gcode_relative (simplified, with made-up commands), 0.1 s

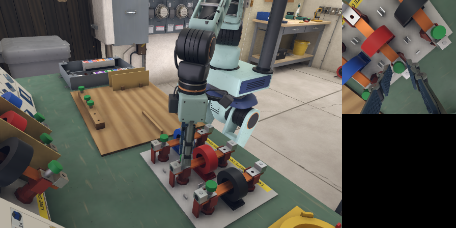R 499 352 104, 0 0 -100, 50 86 0, 36. Base. Camera 816 727 491, -50 -72 -48, -83 55 5

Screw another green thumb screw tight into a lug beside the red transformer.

G91 G1 X-0.1 Y0.1 Z-0.6 A0.0 B0.0 C12.6 S36.5
